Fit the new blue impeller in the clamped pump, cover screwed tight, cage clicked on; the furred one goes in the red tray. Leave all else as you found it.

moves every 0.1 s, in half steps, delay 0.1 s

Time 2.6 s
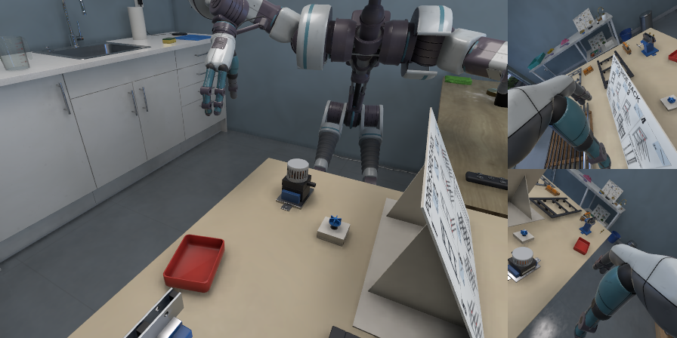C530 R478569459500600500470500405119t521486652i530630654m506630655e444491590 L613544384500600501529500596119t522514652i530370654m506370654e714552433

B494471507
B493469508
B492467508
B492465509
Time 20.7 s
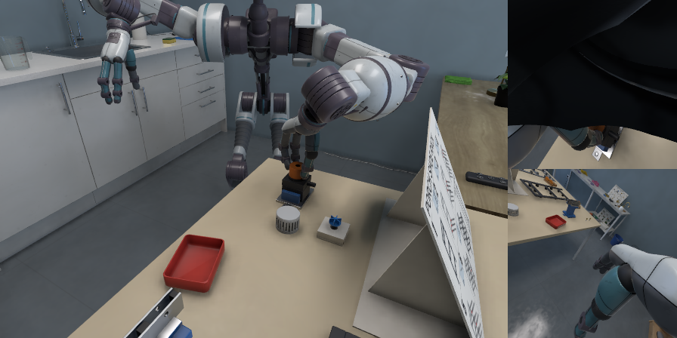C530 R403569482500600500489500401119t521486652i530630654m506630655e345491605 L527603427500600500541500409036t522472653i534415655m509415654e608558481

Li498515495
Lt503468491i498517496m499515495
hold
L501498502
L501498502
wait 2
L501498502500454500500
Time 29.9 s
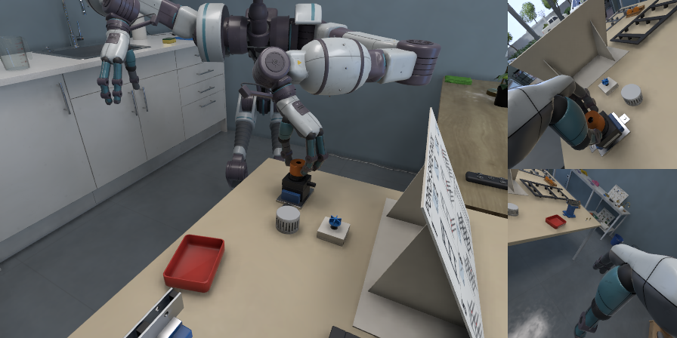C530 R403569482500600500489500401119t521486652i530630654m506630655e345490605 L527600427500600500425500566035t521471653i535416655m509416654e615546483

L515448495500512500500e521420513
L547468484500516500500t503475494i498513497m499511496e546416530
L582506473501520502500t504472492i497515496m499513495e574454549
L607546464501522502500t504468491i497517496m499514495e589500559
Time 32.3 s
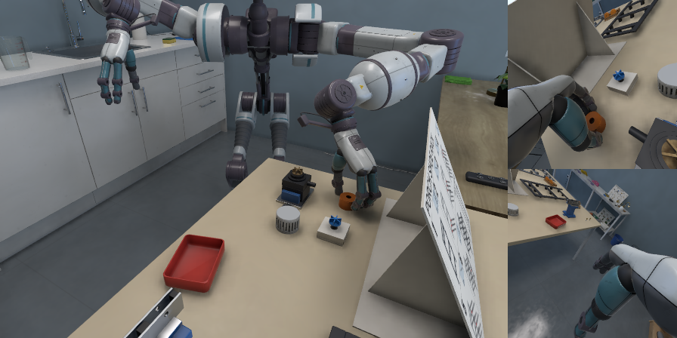C530 R403569482500600500489500401119t521486652i530630654m506630655e345490605 L559617416500600500450500587048t521477653i533408655m509408655e642543503

L489434505500506500500t500497500i500504500m501503500e501472502
L466418513500510500500t500495500i500506500m501505500e490462493
L439412520500514500500t500495500i500506500m500505500e483460486
L413418530502516499500t500496500m500505500e466464471
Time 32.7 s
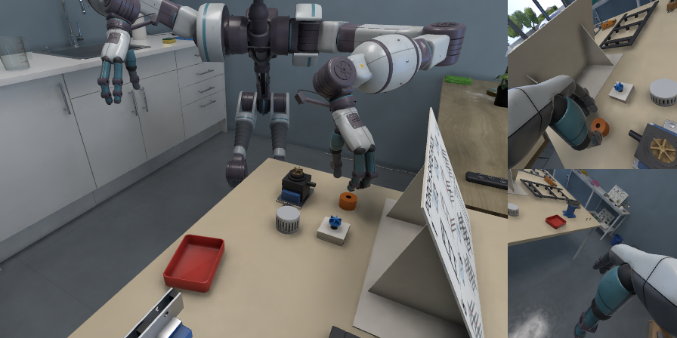C530 R403569482500600500489500401119t521486652i530630654m506630655e345490605 L553601418500600499456500590039t521472653i533414655m509412655e641536502

L397440534502514499500t501500500m500501500e452472460
L394470533500512500500t501495499i500504499m500503499e443482455
L406500530500512500500t500499500i500500499m500501500e447494460
L435524522500510500500t500498500i500501500m500502500
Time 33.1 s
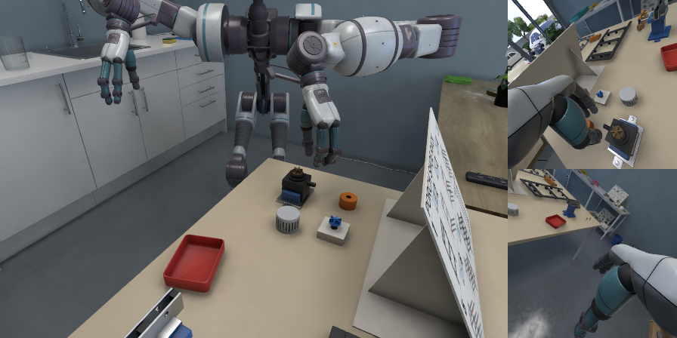C530 R403569482500600500489500401119t521486652i530630654m506630655e345490605 L532593425500600499465501594032t522469653i533417654m509415654e631532494

L463540514t500495499i500502499m500503499
L485540506503502501500t500499500i500499500m500499500
L496530500i500501500m500502500
L502524499t499498501i500502501m500504501
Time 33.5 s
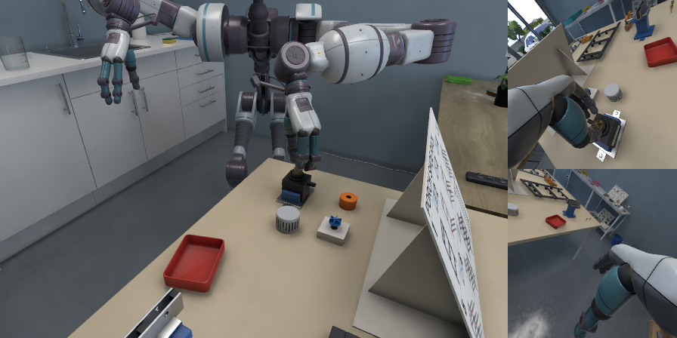C530 R403569482500600500489500401119t521486652i530630654m506630655e345490605 L527601427500600500467500594031t522467653i533416654m509416654e627536491

L500518500
L500510500t500496500i500505500m500505500
L500504500t500495500i500506500m500506500
Lt500495500
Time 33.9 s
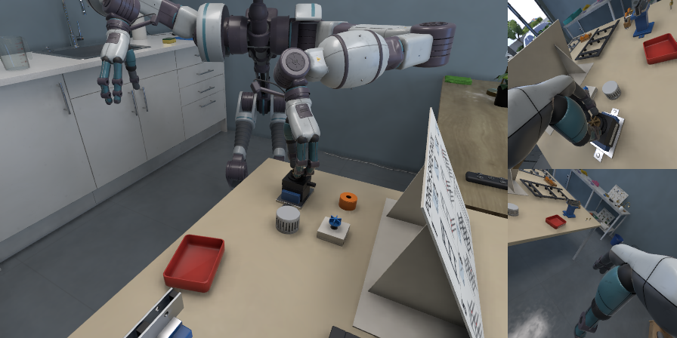C530 R403569482500600500489500401119t521486652i530630654m506630655e345490605 L527603427500600500467500594021t521464653i533422655m509423655e627537491

Lt500499500i500505500m500502500
Lt500498499i500502499m500502499
Lt501488497i499505498m499506497
Lt502479494i499508497m499509496
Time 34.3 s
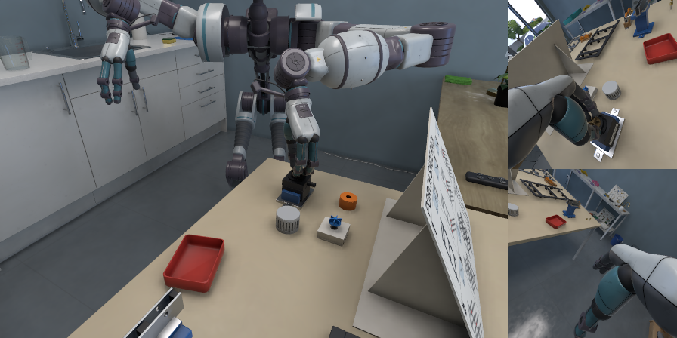C530 R403569482500600500489500401119t521486652i530630654m506630655e345490605 L527603427500600500467500594018t521463653i533425654m509425654e627537491

Lt502479493i499509497m499509496
L500496500t502480494m500510496
L500482500500502500500i498510497
L500470500t501481494e503482503
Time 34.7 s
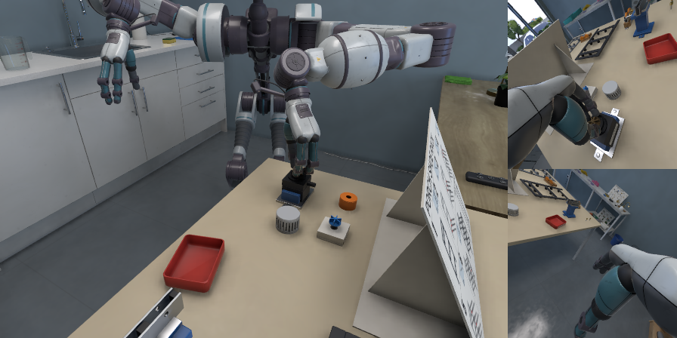C530 R403569482500600500489500401119t521486652i530630654m506630655e345490605 L527602427500600501468500595016t522461653i534425654m509425654e628537491

L500462500e503478503
L497460497500502500500e498480501
L489452490500504500500e492478497
L475452472500504500500e477478486
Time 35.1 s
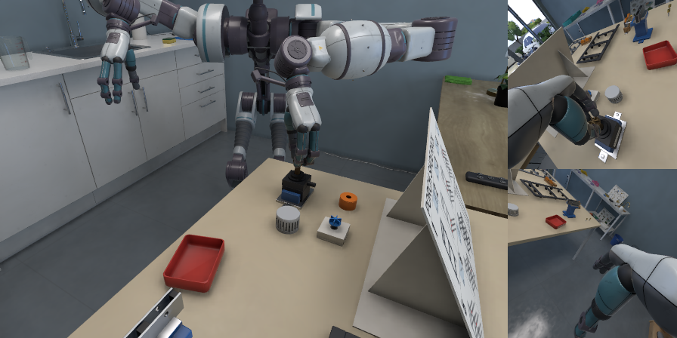C530 R403569482500600500489500401119t521486652i530630654m506630655e345490605 L526593426500600500469500595016t522461653i533425655m509425654e627532491

L449476444500506500500e446488467
L425498419500506500500e420498452
L414514409499506498500e408502449
L413516405497508499500t502477492i498511496m499511495e405508452
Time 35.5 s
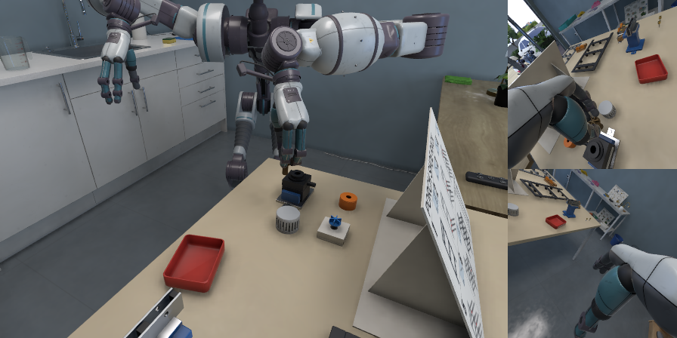C530 R403569482500600500489500401119t521486652i530630654m506630655e346490605 L513591412500600501473499596016t522461653i533425655m509425654e613531482

L413516407498508501500e403510457
L414514409498508501500e400516461
L413512407496506502500t501478493e395514465
L413518407496506502500e393518470
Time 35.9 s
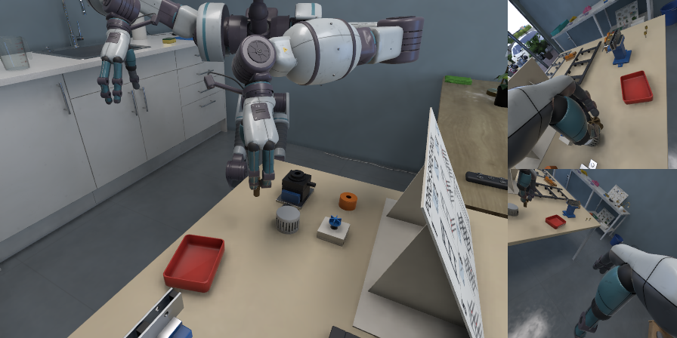C530 R403569483500600500489500401119t521486652i530630654m506630655e346490605 L495594392500600502478498598015t522461653i533425654m509425654e591533474

L413516405496508502500e389516476
L415518406496508500500e380520480
L417520410496506500500e374522487
L426528421496506500500e381528493
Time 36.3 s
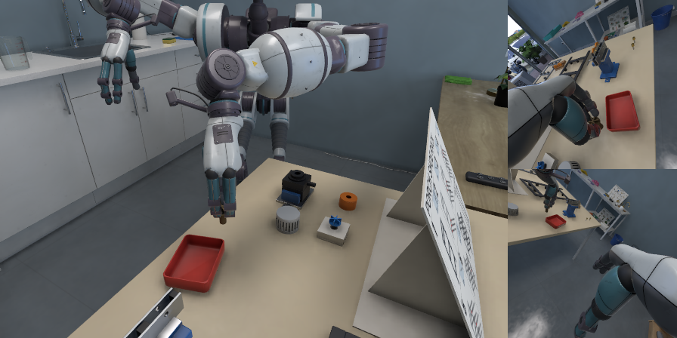C530 R403569482500600500489500401119t521486652i530630654m506630655e346490605 L477598373501600502483498599015t522461653i533425654m509425654e565537469

L451550447e419536499
L477564473e461538502
L495562489e490532502
L500546496
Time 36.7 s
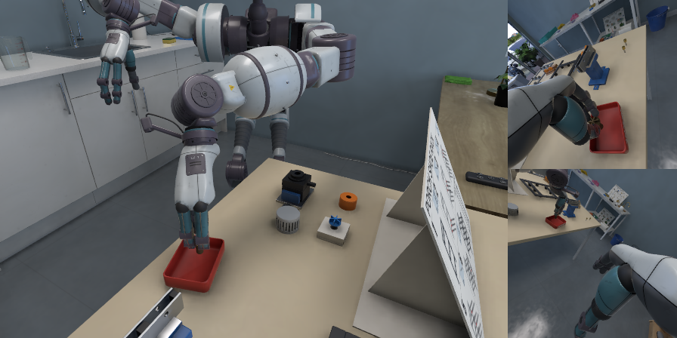C530 R403569482500600500489500401119t521486652i530630654m506630655e345490605 L470609365501600501485499599015t522461653i533425654m509425654e552544469

L500532500
L498520501
hold
hold
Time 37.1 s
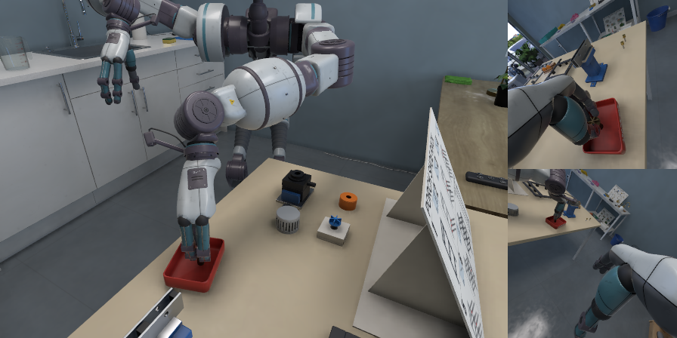C530 R403569482500600500489500401119t521486652i530630654m506630655e345490605 L470613365501600500485500599015t522461653i533425654m509425654e552546469

hold
hold
Lt501480494m499510496
Lt500491498i499505499m500505499
Lt501500500i500499500m501500500
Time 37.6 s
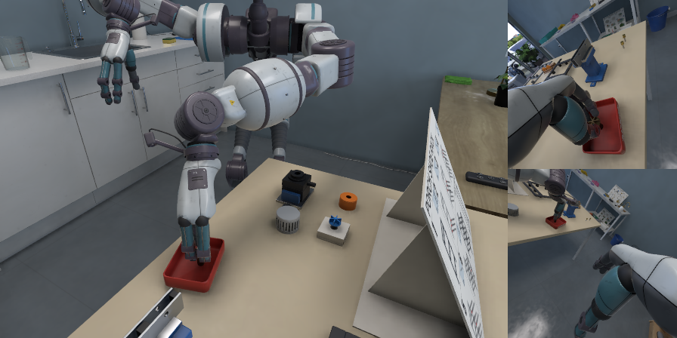C530 R403569482500600500489500401119t521486652i530630654m506630655e345490605 L470613365500600500485500599016t521461653i533425654m509425654e553546469

L500496500t500501500m500499500
L500486500i500499500
L500472500i500499500m500499500
L503456501t500501500i500498500m500498500
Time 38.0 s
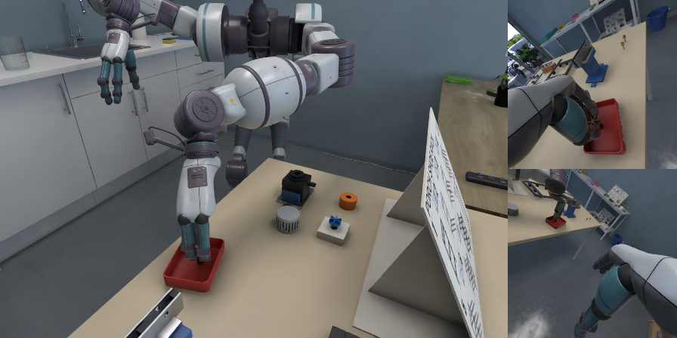C530 R403569482500600500489500401119t521486652i530630654m506630655e345490605 L470611365500600500485500599020t522463653i533423655m509423655e553545469

L513446505t500505499i500494499m500493499
L547450517t500510500i500490500m500488499e563468499
L581464530t500507500i500492500m500491500e606468504
L608480538501500502500i500496500m500496500e633478510
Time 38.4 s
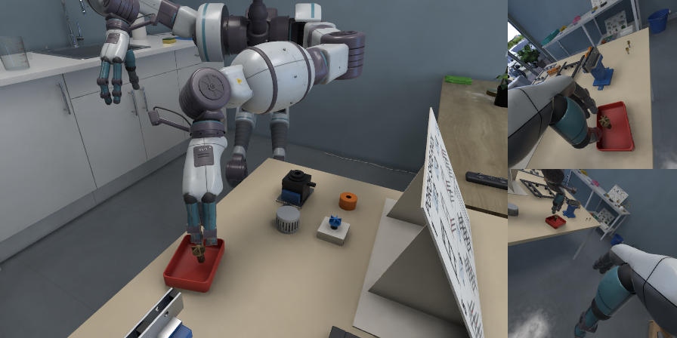C530 R403569482501600500489500401119t521486652i530630654m506630655e345491605 L478601369501600499485501599037t522471653i533414654m509413654e565539469

L620492544e641488519
L624500544m500501500e638492527
L622498545t500499500
L620498546
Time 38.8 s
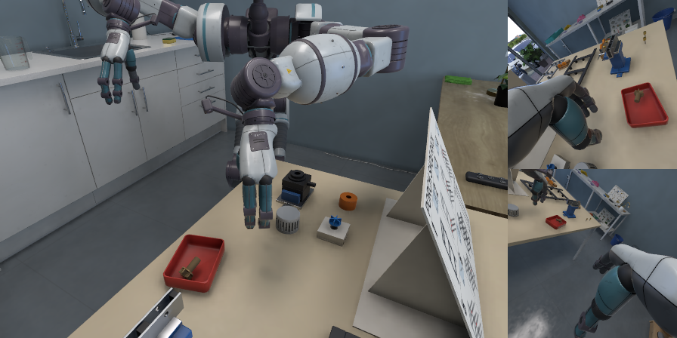C530 R403569482501600500489500401119t521486652i530630654m506630655e345491605 L503600378500600499485501599038t521471653i533413654m509413654e593537474

L623498547e617496543
L625498546e613494549
L620498544e609498555
L607500540e596502554
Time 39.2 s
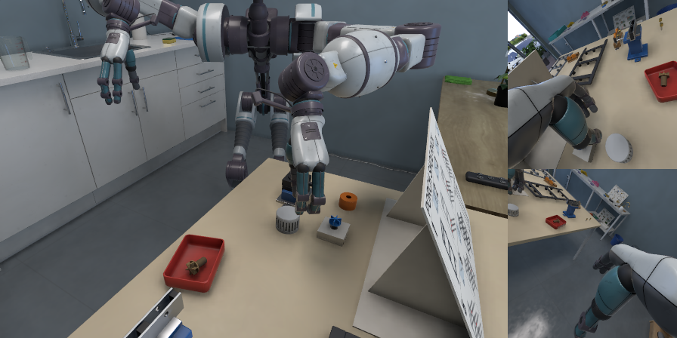C530 R403569482501600500489500401119t521486652i530630654m506630655e345491605 L528599387500600499485501599037t522470653i533413654m509413654e618537485

L594500535e582498552
L576498528
L555498520
L529500511
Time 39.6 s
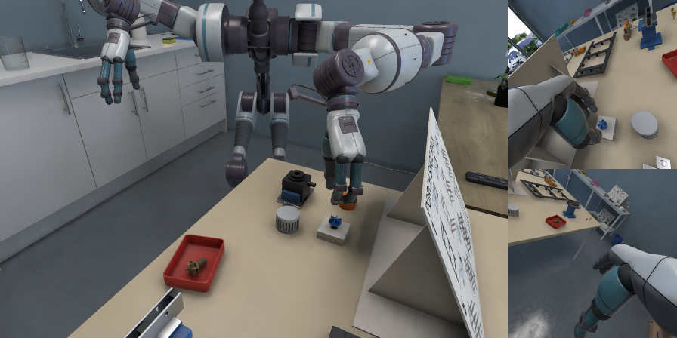C530 R403569482501600500489500401119t521486652i530630654m506630655e345491605 L545598393500600499485501599037t522470653i533413654m509413654e631537494

hold
hold
hold
L497516488t500499500m500501500
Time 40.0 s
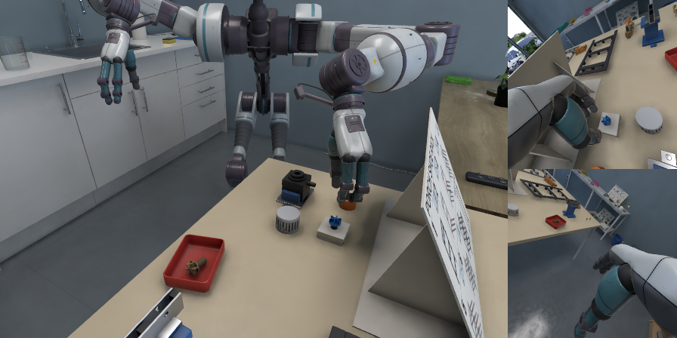C530 R403569482501600500489500401119t521486652i530630654m506630655e345490605 L546598394500600500485500599037t522470653i533413654m509413654e632537494

L492534477
L491552474t500493499i500502500m500503499
L491554475t500499500m500501500e480518485
L494546485t500496500i500501500m500502500e487512490
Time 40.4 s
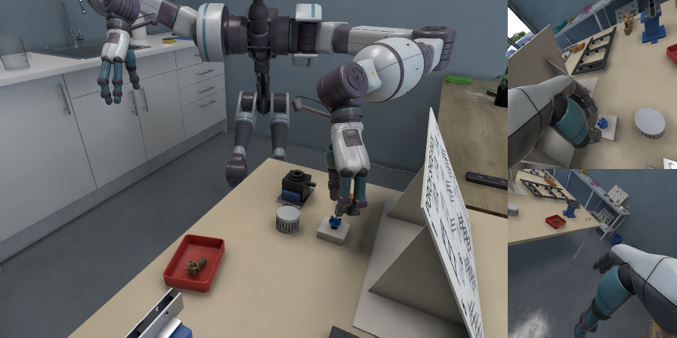C530 R403569482500600500489500401119t521486652i530630654m506630655e345490605 L544608389500600501485499599031t522466653i533415654m509415654e628541491

L498534495t500492498i500504499m500504499
L500526500t500499500i500502500m500502500
L500520500t500499501i500503501m500504501
L500512500i500502501
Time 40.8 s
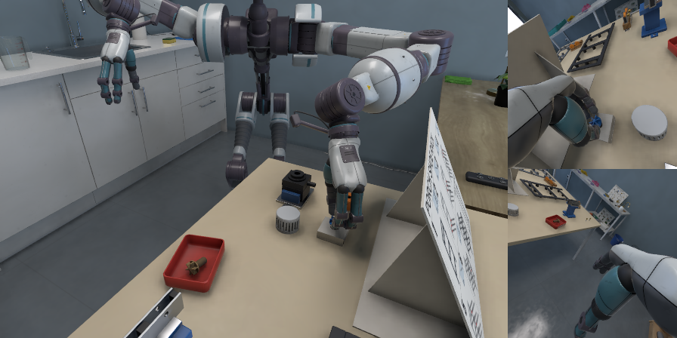C530 R403569482500600500489500401119t521486652i530630654m506630655e345491605 L544613388500600500485500599026t522464653i533417654m509418654e627543491

Lt500498500i500504500m500504500
Lt500496500i500506500m500505500
Lt500495500m500505500
Lt500501500i501500500m500505500
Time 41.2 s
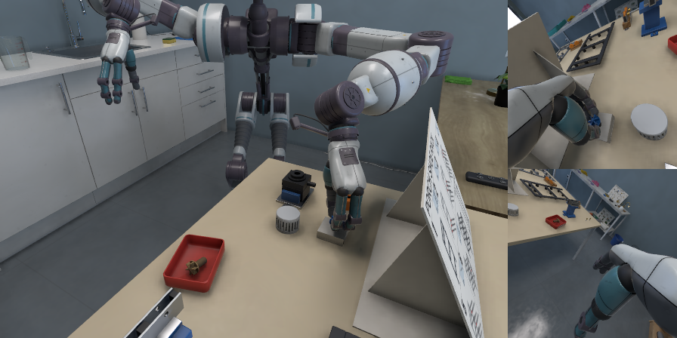C530 R403569482500600500489500401119t521486652i530630654m506630655e345491605 L544614388500600500485500599019t521462653i534422655m509424655e628544491

Lt500498499i500502499m500501499
Lt501489497i499506498m500504498
Lt502481495i498509498m499506497
L500498500m499507497
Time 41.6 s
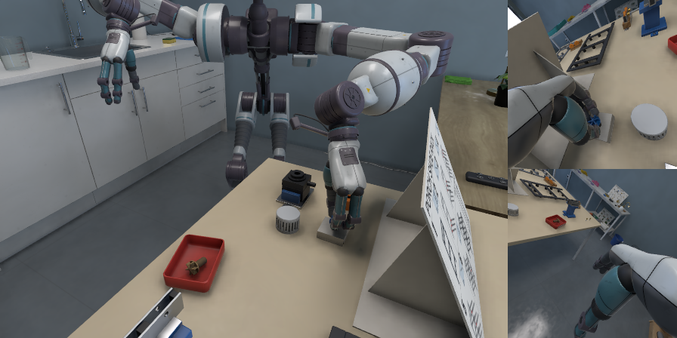C530 R403569482500600500489500401119t521486652i530630654m506630655e345491605 L544614388500600500485500599017t521461653i534423654m509425654e628544491

L500484500
L500470500i499510497m500508497
L500460500
L501454502t502483495e500478500
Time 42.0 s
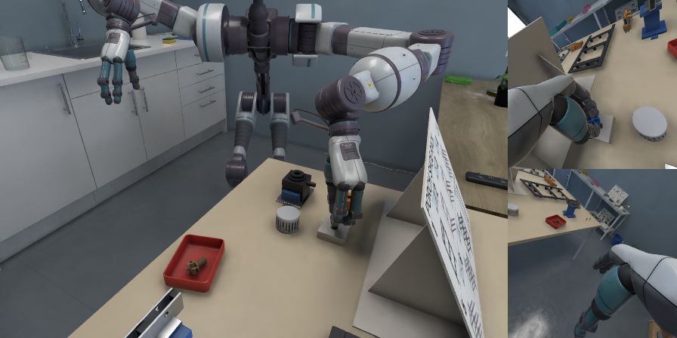C530 R403569482500600500489500401119t521486652i530630654m506630655e345491605 L544609388500600500485500599016t521460653i534423655m509425654e628542491

L498436505e501466502
L492422517i498510497e504464505
L476432554t502481494i498511497m499509497e514472511
L458458595t502479493i498511496m499509496e517478514
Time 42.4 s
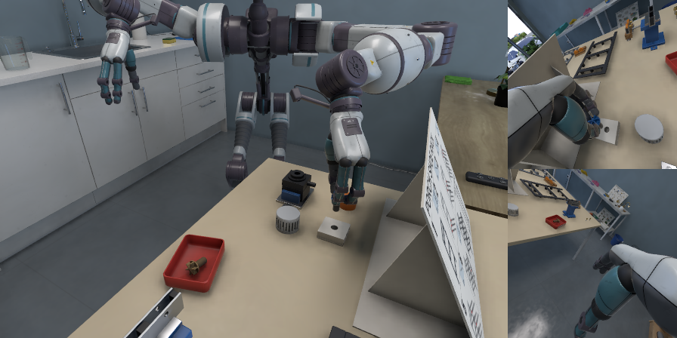C530 R403569482501600500489500401119t521486652i530630654m506630655e345491605 L542595393500600500485500599016t521460653i534423655m509425654e630536492

L450474616t502478493i498512496m499510496e521482517
L451482617e511486510
L453490608e504490505
L459494592e503492503
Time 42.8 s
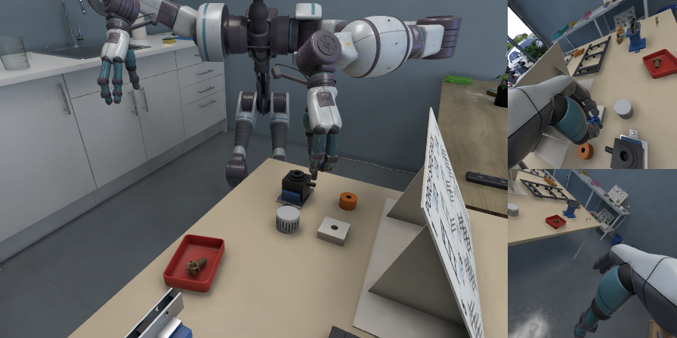C530 R403569483501600500489500401119t521486652i530630654m506630655e345490605 L532591417500600499485501599015t520460653i534424655m508426654e633533495

L471506567e500498500
L481518546
L490518522
hold
